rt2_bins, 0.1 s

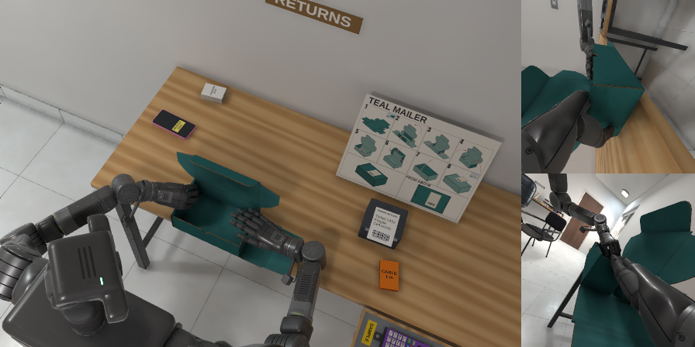R 469 -118 804, -1 58 -81, 14 80 58, 28, tips 49 106 74, 27 144 96, 4 153 102, -18 145 97, -41 123 85. L 504 119 832, 66 -13 -74, 0 99 -17, 4, tips 12 -38 122, 21 -57 124, 4 -58 124, -13 -60 122, -29 -63 110. Base. Camera -139 -363 2257, 49 19 -85, 43 -90 5

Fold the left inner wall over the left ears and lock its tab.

0 128 128 128 128 128 128 174 128 128 128 128 128 128 128 128 128 128 128 128 128 128 128 128 128 125 128 128 128 254 129 127 127 127 129 127 128 129 128 128 127 128 128 128 128 128 128 128
